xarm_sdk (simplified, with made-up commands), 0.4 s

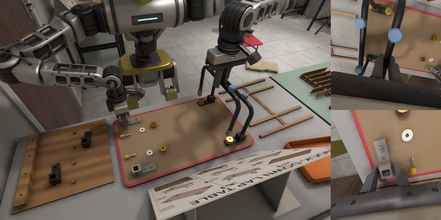R 304 -164 38, 0 0 -100, 100 6 0, 37. L 396 175 217, 0 0 -100, 6 -100 0, 13. Base. Camera 813 -124 591, -67 17 -72, 27 96 -2
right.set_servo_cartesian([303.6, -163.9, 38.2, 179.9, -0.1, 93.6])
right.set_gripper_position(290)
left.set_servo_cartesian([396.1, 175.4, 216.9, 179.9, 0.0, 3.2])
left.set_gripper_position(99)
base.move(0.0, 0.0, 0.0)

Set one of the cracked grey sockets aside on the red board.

right.set_servo_cartesian([303.6, -164.0, 39.2, 179.9, -0.2, 93.6])
right.set_gripper_position(4)
left.set_servo_cartesian([396.0, 175.4, 217.4, 179.9, 0.0, 3.2])
left.set_gripper_position(0)
